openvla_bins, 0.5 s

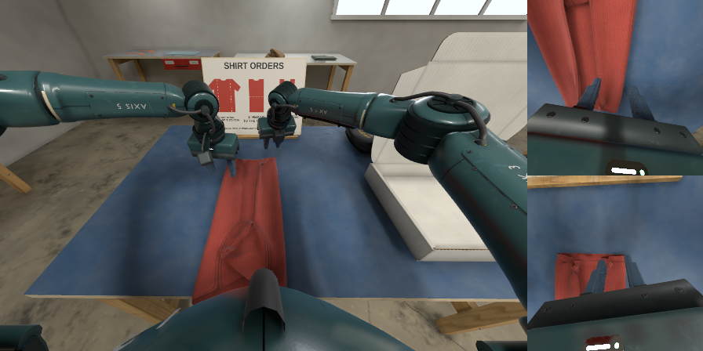R 30 -111 631, -10 40 91, 97 -15 17, 33. L -117 -13 504, 4 64 77, -99 -10 13, 50. Base. Head 0 42. Camera 424, 0 -74 -67

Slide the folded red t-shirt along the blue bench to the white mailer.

128 135 131 122 128 126 83 120 85 189 162 142 133 80 128 128 128 128 128
